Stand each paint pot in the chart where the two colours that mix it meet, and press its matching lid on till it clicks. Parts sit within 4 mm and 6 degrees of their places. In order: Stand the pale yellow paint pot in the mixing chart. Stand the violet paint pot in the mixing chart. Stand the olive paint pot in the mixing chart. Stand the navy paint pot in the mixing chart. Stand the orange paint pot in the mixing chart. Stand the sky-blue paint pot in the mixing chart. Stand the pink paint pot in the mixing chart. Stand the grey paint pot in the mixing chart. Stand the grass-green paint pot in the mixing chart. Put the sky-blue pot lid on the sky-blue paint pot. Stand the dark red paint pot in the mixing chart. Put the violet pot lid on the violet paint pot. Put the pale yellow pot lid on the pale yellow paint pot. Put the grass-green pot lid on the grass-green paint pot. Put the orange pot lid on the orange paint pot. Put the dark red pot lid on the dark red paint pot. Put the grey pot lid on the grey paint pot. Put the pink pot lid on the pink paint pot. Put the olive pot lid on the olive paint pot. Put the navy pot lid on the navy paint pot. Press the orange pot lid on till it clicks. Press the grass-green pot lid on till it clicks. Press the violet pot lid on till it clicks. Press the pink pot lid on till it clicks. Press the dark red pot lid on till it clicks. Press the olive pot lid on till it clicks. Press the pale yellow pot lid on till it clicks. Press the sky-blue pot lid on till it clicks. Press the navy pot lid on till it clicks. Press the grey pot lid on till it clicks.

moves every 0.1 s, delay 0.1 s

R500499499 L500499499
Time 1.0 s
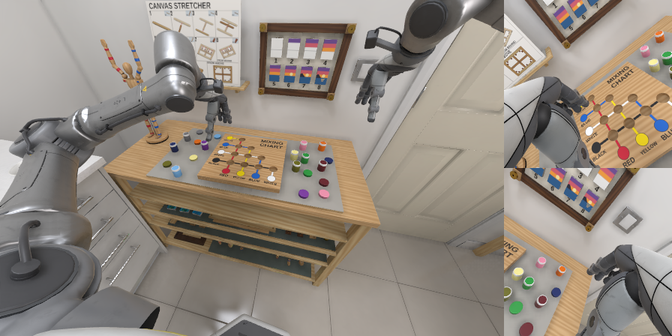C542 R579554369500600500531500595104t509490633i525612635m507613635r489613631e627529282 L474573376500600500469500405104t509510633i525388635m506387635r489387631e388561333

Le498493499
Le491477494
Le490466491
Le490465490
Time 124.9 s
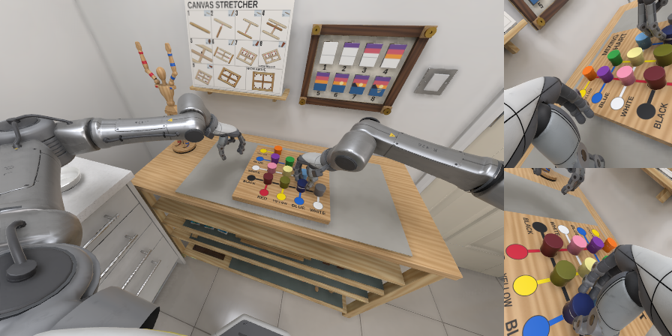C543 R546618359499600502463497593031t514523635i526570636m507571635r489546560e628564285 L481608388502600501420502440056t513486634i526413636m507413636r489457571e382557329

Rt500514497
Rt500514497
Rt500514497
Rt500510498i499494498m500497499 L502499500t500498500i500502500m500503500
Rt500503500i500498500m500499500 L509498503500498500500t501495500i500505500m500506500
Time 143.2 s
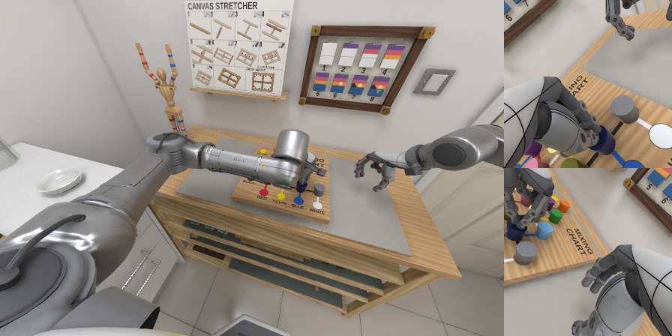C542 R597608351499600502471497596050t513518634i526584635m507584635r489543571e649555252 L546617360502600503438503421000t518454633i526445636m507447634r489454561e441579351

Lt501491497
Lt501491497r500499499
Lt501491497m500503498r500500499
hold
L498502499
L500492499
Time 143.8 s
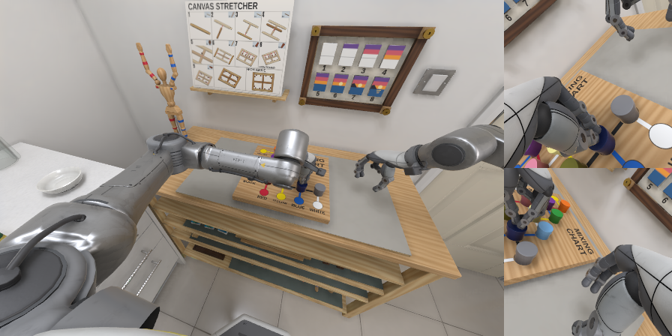C542 R597608351499600502471498596050t513518634i526584635m507584635r489543571e649555252 L546617360502600502438503422000t518454634i526445636m506448634r489454561e441579351

L515489495t501491497
L530489488t501491497e535492502
L534495486t501491497
L528500489t501491497
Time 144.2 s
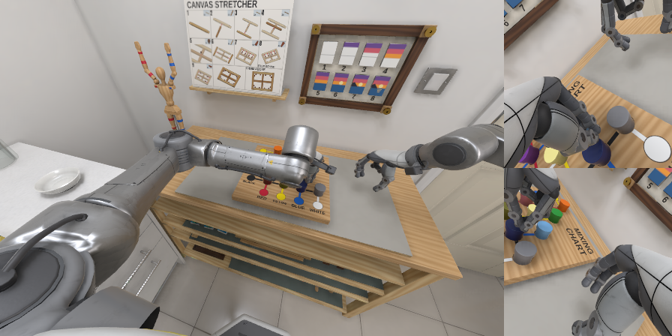C543 R597608350499600502471498596050t513518634i526584635m507584635r489543571e649555251 L552614357501600501438502421000t518453634i526445636m506448634r489454561e448576350

L517505494t501491497
L507508497t500492497
L501509498t500494498i499505498m500501499r500499499
L499509499t500499500i499503499m500499501r499500500
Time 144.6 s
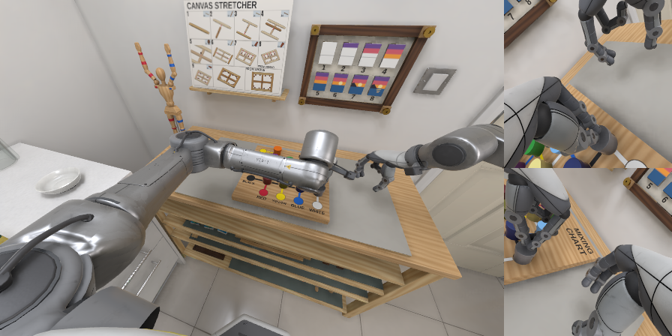C542 R596608350499600502471498596050t513518634i526584635m507584635r489543571e648555251 L560616354501600502438502421000t518453634i526445636m506448634r489454561e456578350

L498510499t500497499m500499500r500501503
L498513500t500493498i499505498m500502499
L498514500t501492497i498506498m500504498r500500501
L498513500t501491496r500499499
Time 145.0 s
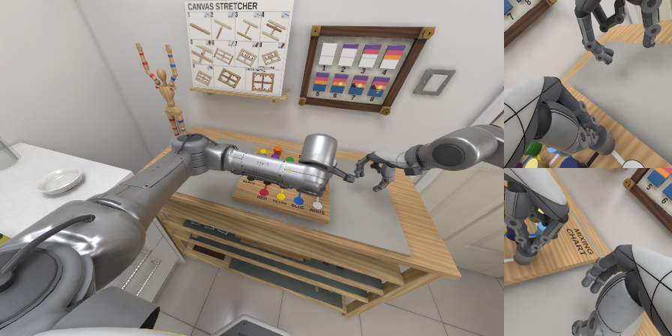C542 R597608351499600502471497596050t513518634i526584635m507584635r489543571e649555252 L561617355502600503438503421000t518454634i526445636m507447634r489454563e457579350

Lt500492497r500499498
Lt501491497
hold
L498508500t500494497i499503498m500500499
L498498500t498506500i502488502m500488501r500502503
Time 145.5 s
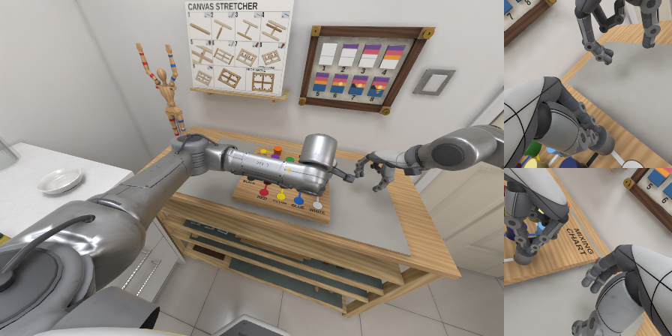C542 R597608351499600502471498596050t513518634i526584635m507584635r489543571e649555252 L561617355503600502438503422000t518454634i525446636m507448634r489453561e457579350

L495485501t496522501i501480501m501475502r500501506
L490469503t495527501i501474500m501473501r500503508e495480505
L479464506i499481498m500481500r500502507e484476506
L464472512i499490499m499491500e467482505
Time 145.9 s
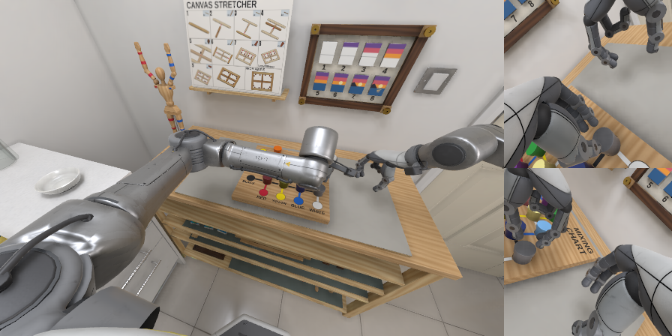C543 R596609350499600502471498596050t513518634i526584635m507584635r489543571e648555251 L559611355501600502438502421030t515472634i526427637m508425635r489455567e455575350

L453485517r500500502e454490502
L448494520
L448498521t500501500
L448499520
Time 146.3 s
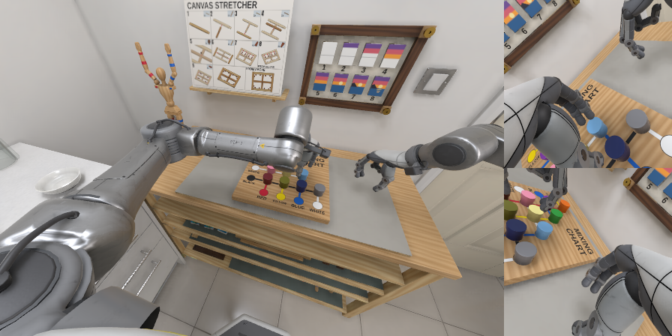C542 R596608350499600502471498596050t513518634i526584635m507584635r489543571e649555251 L542603362502600502438503421049t513482634i525416636m507417635r489457571e437570352

L448499520
L447500520
L448500520e452491484
L448500520e454487482
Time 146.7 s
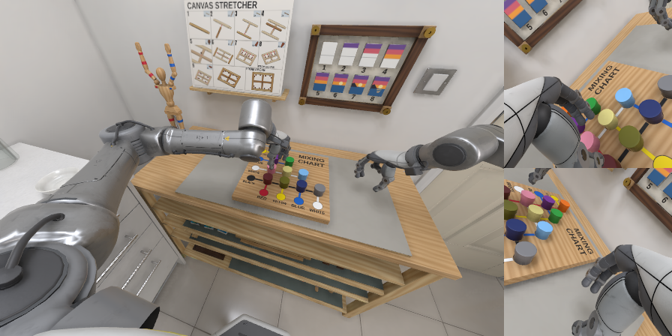C542 R597608350499600502471498596050t513518634i526584635m507584635r489543571e649555251 L520603371502600502438503421049t513482634i525416636m507417635r489457571e415569347

L448499520
L448499520
L448500520
L448499520
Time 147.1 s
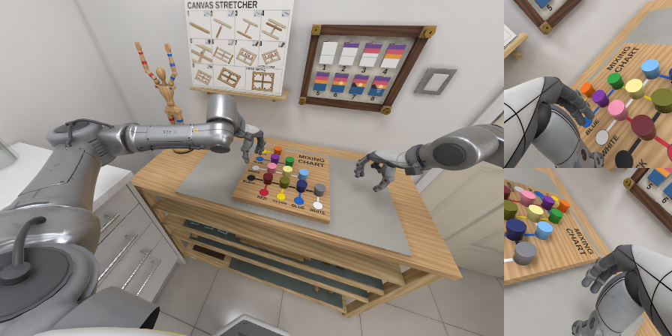C542 R597608350499600502471498596050t513518634i526584635m507584635r489543571e649555251 L499603380502600502438502421049t513482634i525416636m507417635r489457571e395564338

L450499519
L454499517
L461499515
L470499511
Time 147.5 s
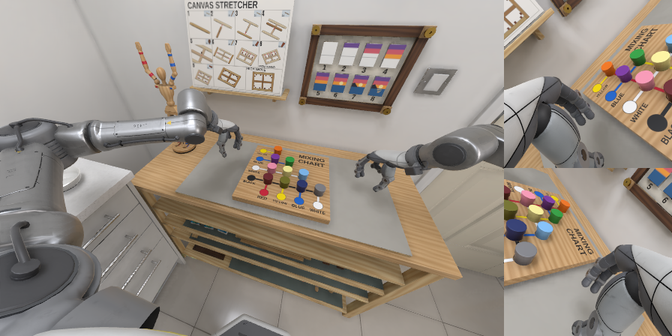C542 R597608350499600502471498596050t513518634i526584635m507584635r489543571e649555251 L478603389502600502438502421049t513482634i525416636m507417635r489457571e381558328

L479500507
L490499503
hold
hold
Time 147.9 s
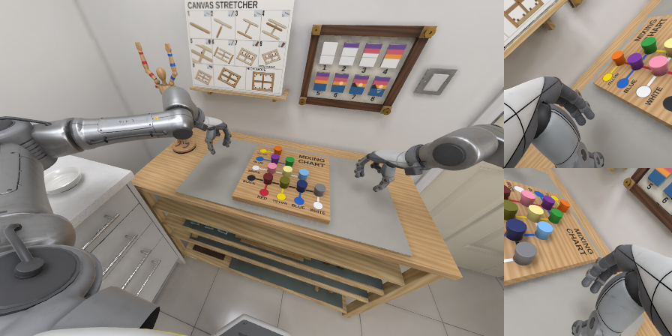C542 R597608350499600502471498596050t513518634i526584635m507584635r489543571e649555251 L468603392502600502438502421049t513482634i525416636m507417635r489457571e377556323

hold
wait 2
L501500499
hold
hold
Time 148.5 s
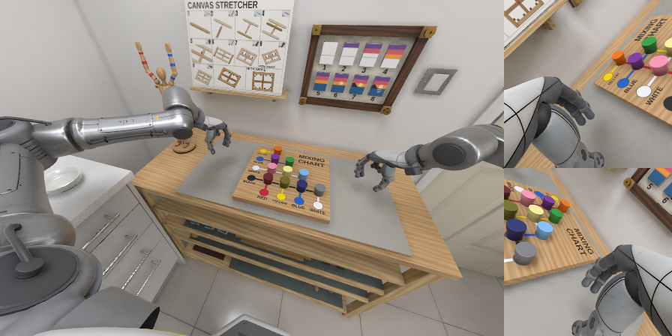C542 R597608350499600502471498596050t513518634i526584635m507584635r489543571e649555251 L469603392501600502438502421049t513482634i525416636m507417635r489457571e377556324

hold
hold
hold
hold
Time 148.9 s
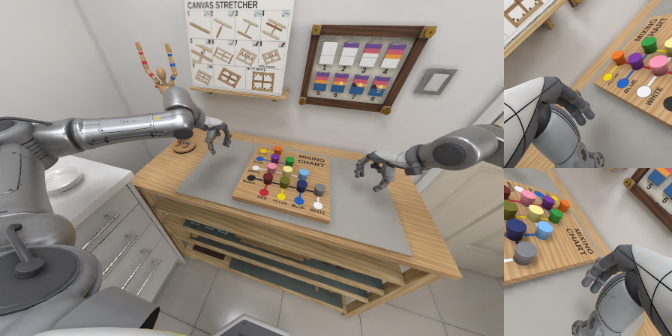C542 R597608350499600502471498596050t513518634i526584635m507584635r489543571e649555251 L469603392501600502438502421049t513482634i525416636m507417635r489457571e377556324

hold
hold
hold
hold
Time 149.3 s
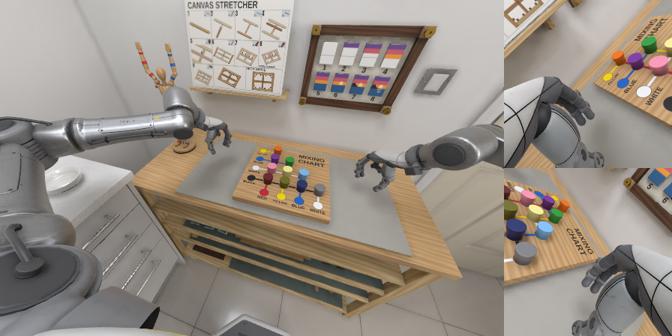C542 R597608350499600502471498596050t513518634i526584635m507584635r489543571e649555251 L469603392501600502438502421049t513482634i525416636m507417635r489457571e377556324

done
